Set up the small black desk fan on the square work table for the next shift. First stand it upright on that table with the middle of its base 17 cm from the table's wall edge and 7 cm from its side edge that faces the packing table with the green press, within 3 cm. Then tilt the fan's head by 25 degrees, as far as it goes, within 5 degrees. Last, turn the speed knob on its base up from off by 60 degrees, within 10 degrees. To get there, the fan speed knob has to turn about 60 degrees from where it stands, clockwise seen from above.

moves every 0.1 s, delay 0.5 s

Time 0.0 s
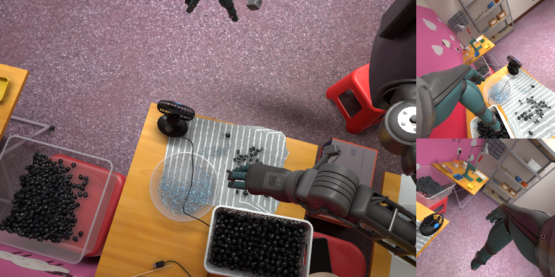C575 R510690380500600500403500526096t515488623i521606624m504606625r487607622e572672452 L537699276500600500596500474096t515512623i521394624m504394625r487393622e639661224

hold
Rm500498500
Ri498500500m500481499r500489501
Ri496500500m500456485r500458494
Ri495500500m502446462r502437467
Rm502461457r503451448
Ri498500500m502484471r502480459
Rr501497481
Rm500499494r500499493
Rm500500495r500500495
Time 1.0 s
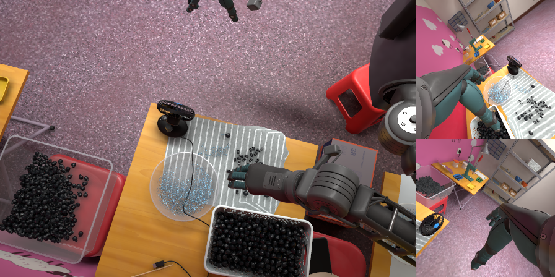C575 R510690380500600500403500526085t515488623i518605624m504570616r487575619e572672452 L537699276500600500596500474096t515512623i521394624m504394625r487393622e639661224

R500497500 L500497500
R500491500r500501498e500491500 L500491500e500491500
R500483500e500482500 L500483500e500482500
R500476500e500477500 L500477500e500477500
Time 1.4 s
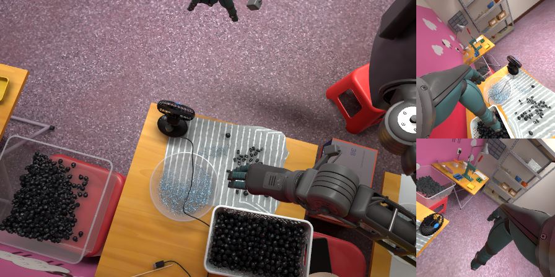C575 R510690380500600500403500526071t515488623i515605624m506543579r490539571e572672452 L537699276500600500596500474096t515512623i521394624m504394625r487393622e639661224

R500474500e500476499 L500473500e499478500
R500476500e500478499 L500475500e499480500
R500481500e500481500 L500481500e500481500
R500482500e500482500 L500483500e500481500
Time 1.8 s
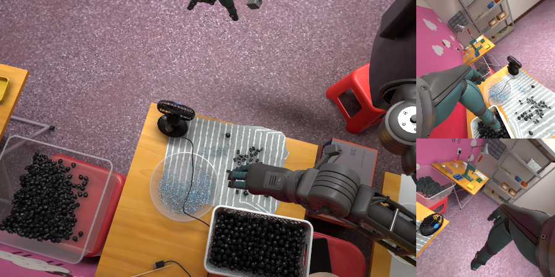C575 R510688380500600500403500526072t515488623i515606624m506544574r490540566e572671452 L537697276500600500596500474096t515512623i521394624m504394625r487393622e638660224

R500483500e500482500 L500483500e501480500
R500488499e500485501 L500488500e501482500
L500496500
hold
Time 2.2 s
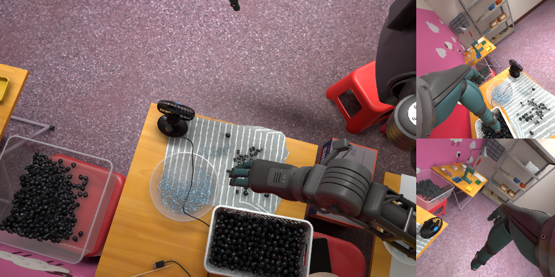C575 R510678380500600500403500526072t515488623i515606624m506544574r490540566e572661451 L537686275500600500596500474096t515512623i521394624m504394625r487393622e638651224

R500501501
hold
hold
R500500500 B501500501
